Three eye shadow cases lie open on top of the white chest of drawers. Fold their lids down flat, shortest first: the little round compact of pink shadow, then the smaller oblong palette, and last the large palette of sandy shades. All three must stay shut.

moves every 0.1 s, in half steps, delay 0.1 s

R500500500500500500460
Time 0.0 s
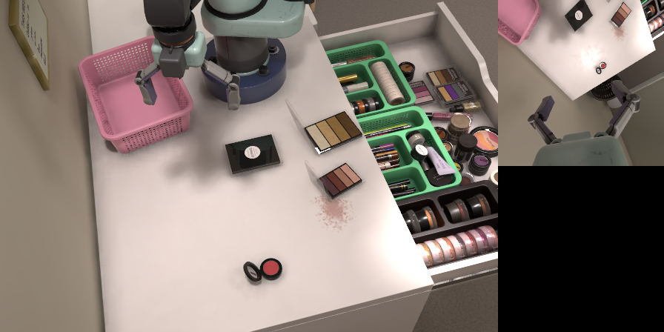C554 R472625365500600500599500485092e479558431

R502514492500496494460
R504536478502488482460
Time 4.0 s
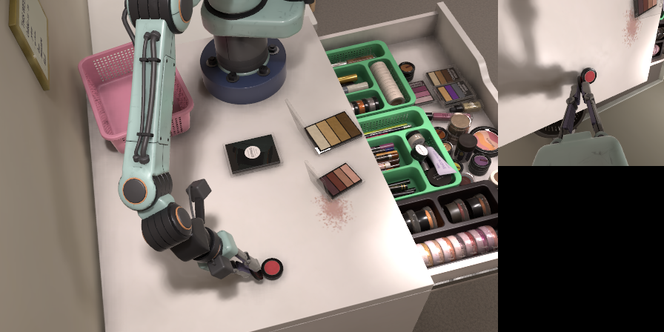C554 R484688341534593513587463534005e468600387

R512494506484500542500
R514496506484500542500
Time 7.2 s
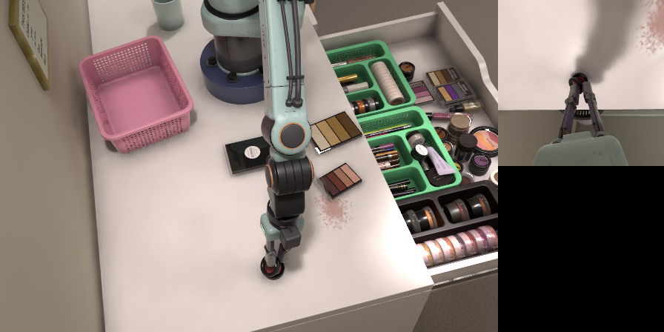C554 R495689345495600498593505536008e496590393

R504510502
R504508502
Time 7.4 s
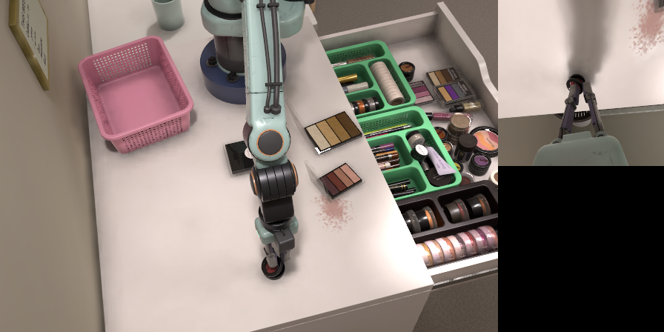C554 R495690346500600500593500536012e493590392

hold
hold
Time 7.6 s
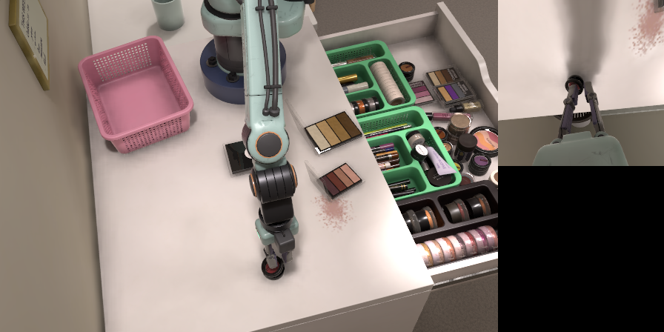C554 R496691346500600500593500536012e494590392

hold
hold
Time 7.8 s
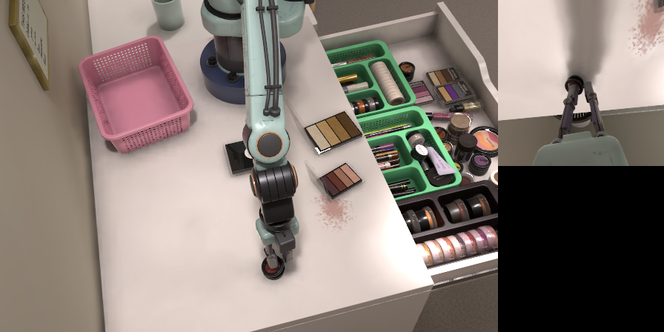C554 R496691346500600500593500536012e494590392

hold
R500488500
R498478500500500500488
R492486496
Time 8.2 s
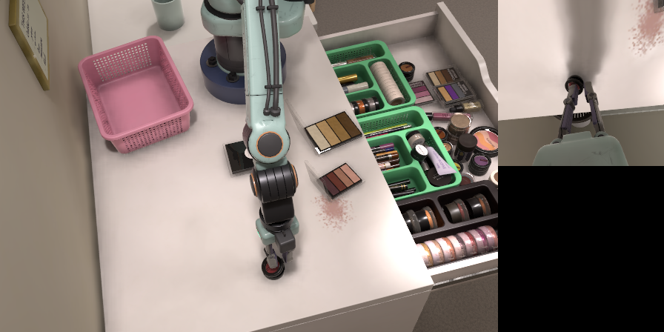C554 R496689346500600500593500536012e493589393

R488502494
R490518494
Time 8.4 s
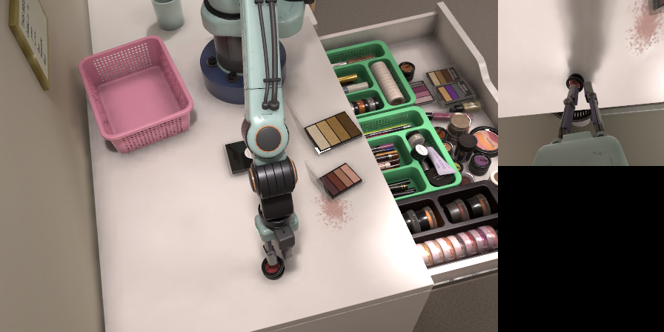C554 R495688345500600500593500536001e493589392

R494526498
R498530500
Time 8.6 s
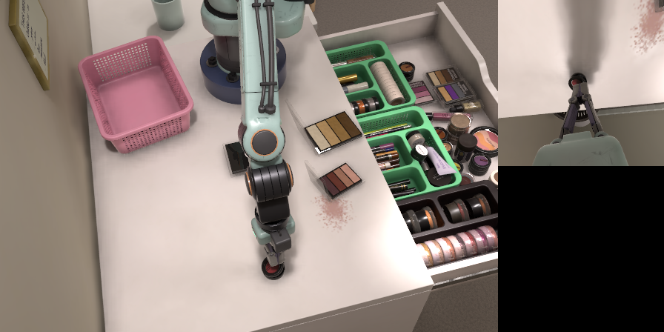C554 R494690345500600500593500536000e493591391

R500528502
R500524502
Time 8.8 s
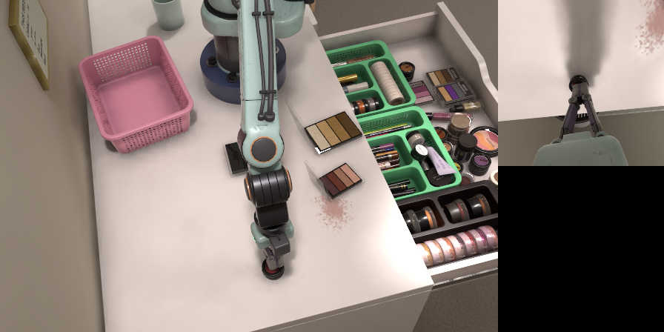C554 R494692345500600500593500536000e493592391

R498526504
R498526504
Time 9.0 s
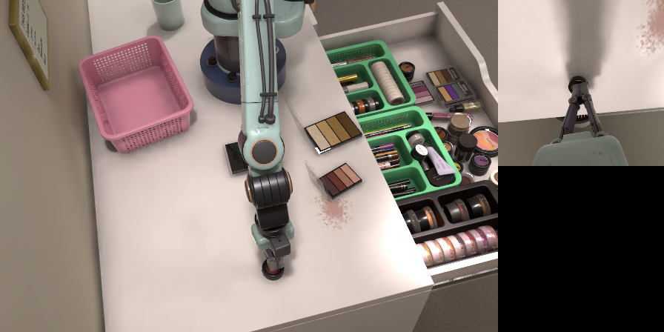C554 R494693345501600499593500536000e493592391

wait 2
R500502508502500500500
R504476516504498498510
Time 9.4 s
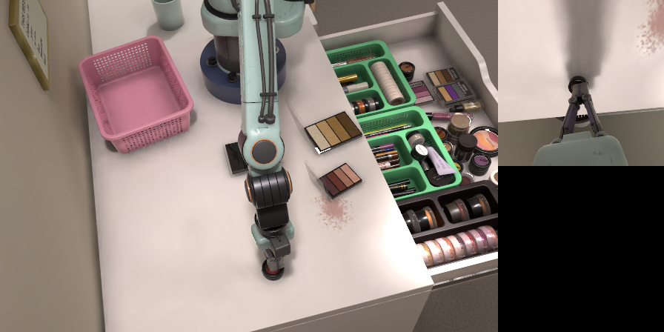C554 R494693345501600499593500536000e493592391

R518448540504492496506
R531428562504488494527
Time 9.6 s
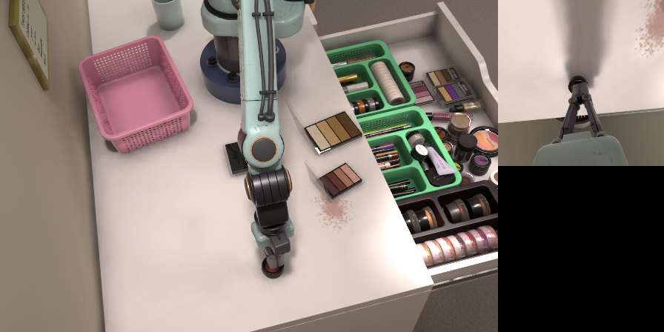C554 R494690347501600501593499537000e493588393

R541430580504486492500
R543438584506486490500
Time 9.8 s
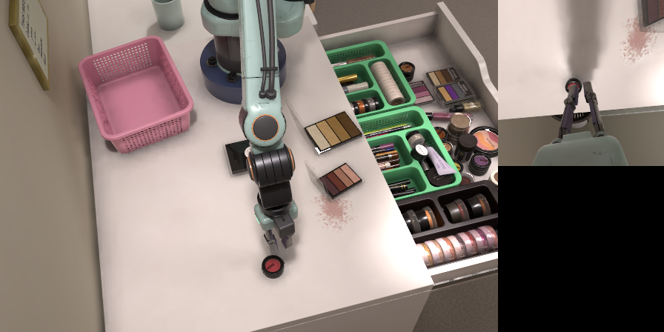C554 R498683353503600502591496541012e493580399

R545448588506486490500
R545458588506486490500
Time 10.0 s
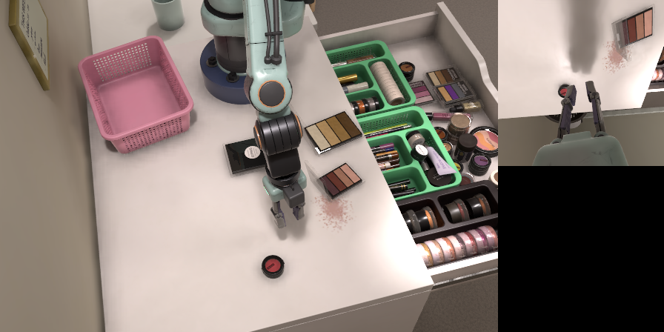C554 R502677362506600504589493545027e493574405

R541476580504488490500
R535494566504488492500
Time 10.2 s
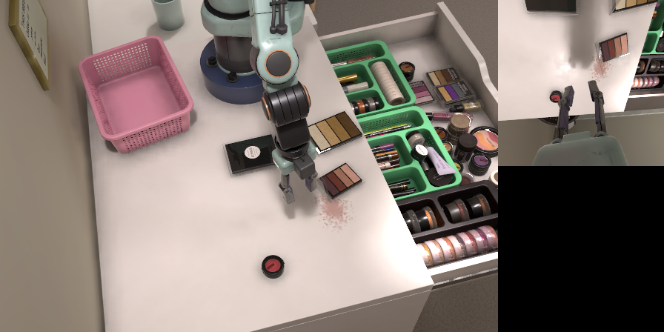C554 R506674370509599505587489549027e493570410

R522506540504492494500
R510512518
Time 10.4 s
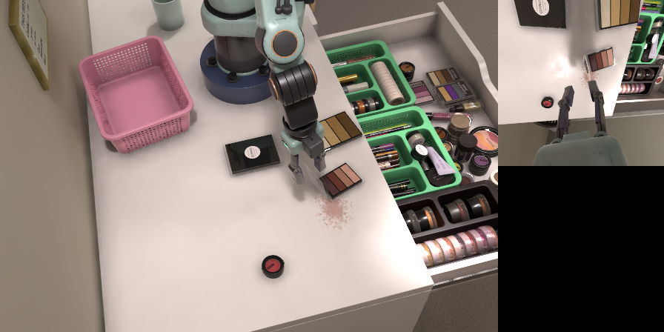C554 R509674376512599507584487552027e494569412

hold
hold
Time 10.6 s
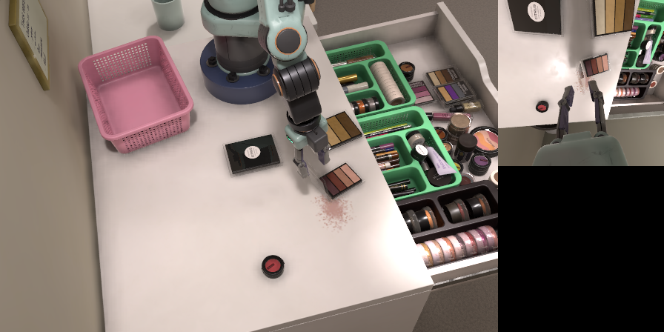C554 R510675377513599508584485552027e494570411

hold
R502514500
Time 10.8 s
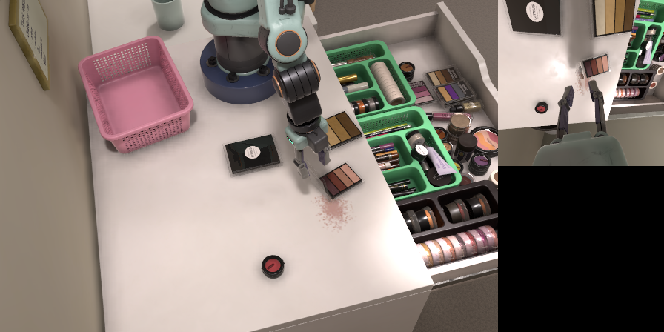C554 R510675377513599508584485552027e494570411

R504526502500500500492
R504526502
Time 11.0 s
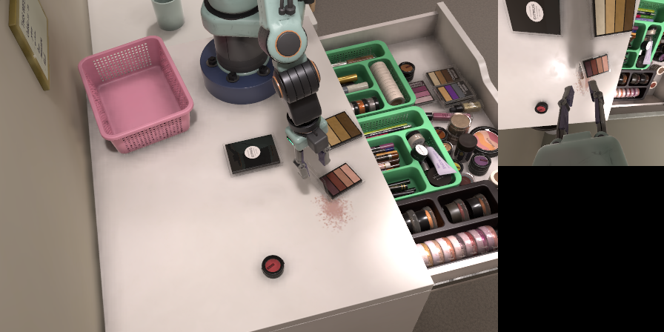C554 R510676377513599508584485552027e494571409

R502516502
hold
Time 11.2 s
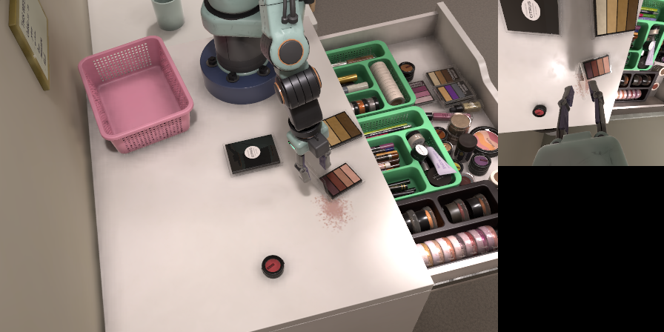C554 R511679377513599508584485552020e495572408

hold
hold
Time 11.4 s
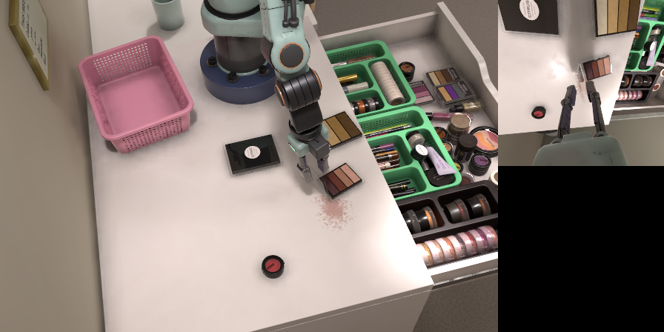C554 R511679378513599508584485552019e495572408

R500500500500500500481
hold
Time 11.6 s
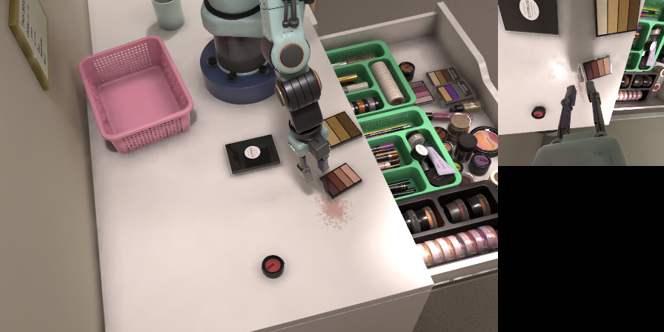C554 R511679378513599508584485552017e495572408

hold
hold
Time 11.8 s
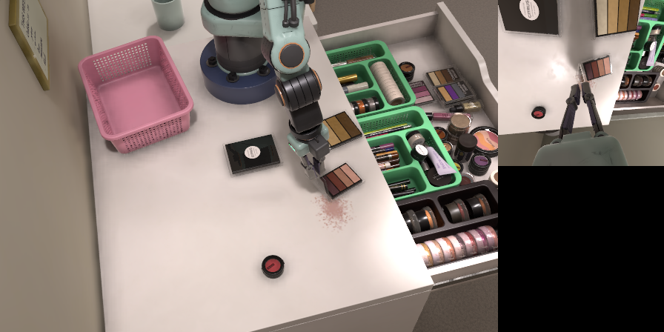C554 R511679378513599508584485552004e495572408

R506500502496500506500
R516498508490500518500
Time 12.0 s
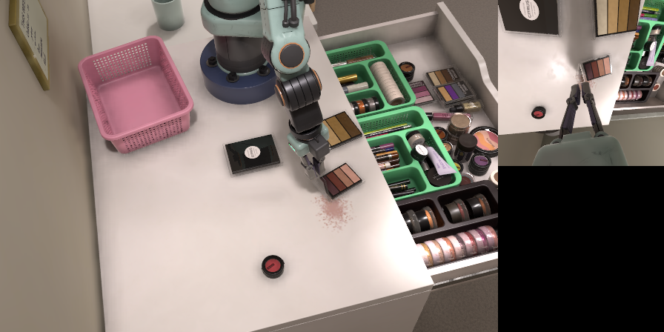C554 R511679378512599508584485552004e495572409

R524498514484500528500
R524498516482500532500
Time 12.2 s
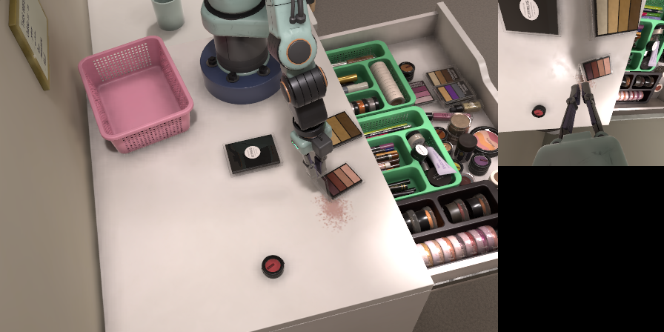C554 R512679378506600504585493553004e499571411

R522500516480500532500
R522502514482500530500
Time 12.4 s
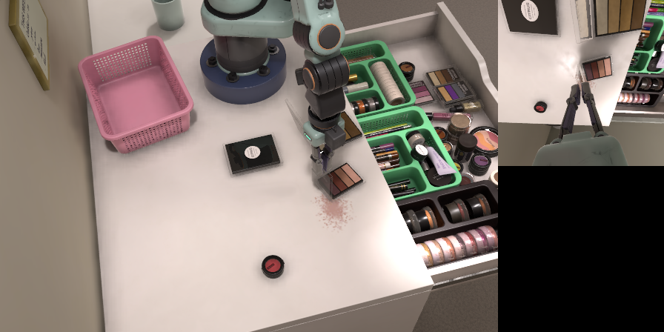C554 R515679380495600497585506553004e504571414

R522504514482500530500
R522506512482500530500
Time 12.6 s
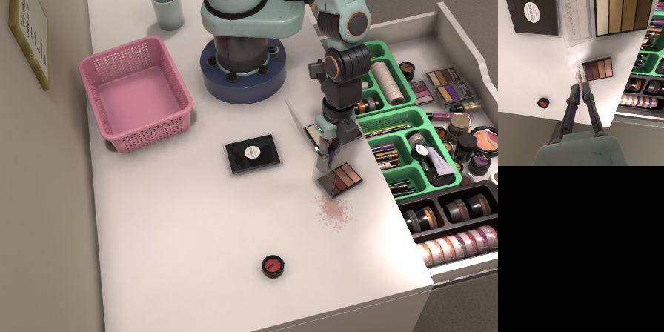C554 R517679381485598491584518552004e509571416

R520506512480500532500
R520508512480500530500
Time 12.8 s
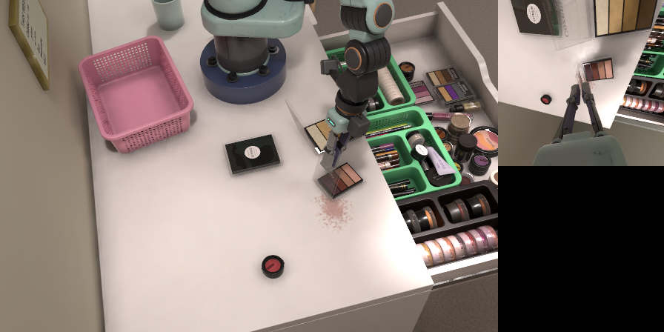C554 R519679382475596485581529550004e515573418

R518508512482500528500
R514508510486500522500
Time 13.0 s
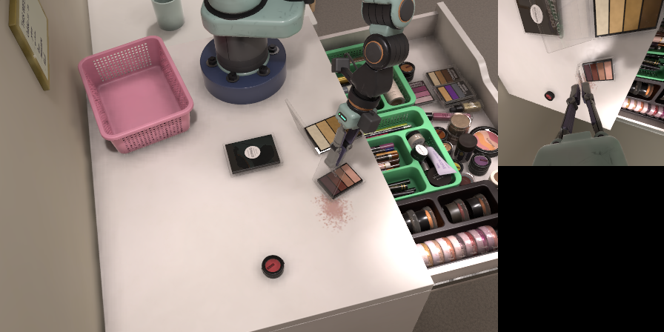C554 R521680384466591478578541548004e520576420

R510506506492500514510
R504502502496500506504
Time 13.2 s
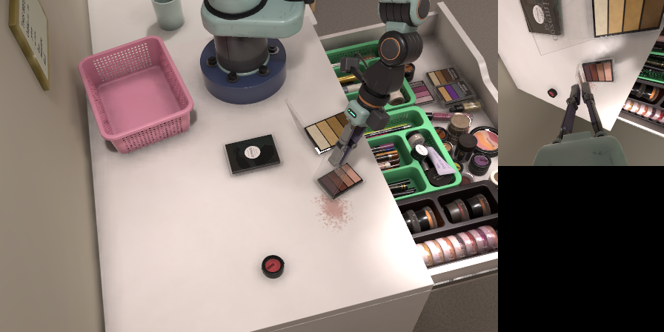C554 R522681385459588474574548546004e524578421

R502500502502500496500
R506500504512500482500
